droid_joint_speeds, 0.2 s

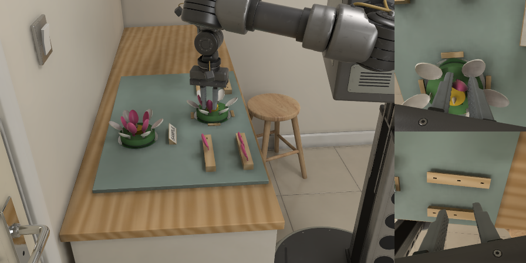R joints 116 34 -120 104 -71 17 -55, 526 -280 164, 0 0 -100, 53 -85 0, 38. L joints 100 -4 -111 94 -68 8 -87, 469 -13 70, 1 1 -100, 100 -7 1, 23. Torso joints 745. Base. Camera 299 1152 679, 15 -84 -51, -99 -16 -3

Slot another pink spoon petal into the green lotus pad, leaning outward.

[0.00, 0.00, 0.00, 0.00, 0.00, 0.00, 0.00, 0.65, 0.00, 0.00, -0.01, -0.01, 0.00, 0.00, -0.01, 0.66, 0.000, 0.000, 0.000, 0.00]
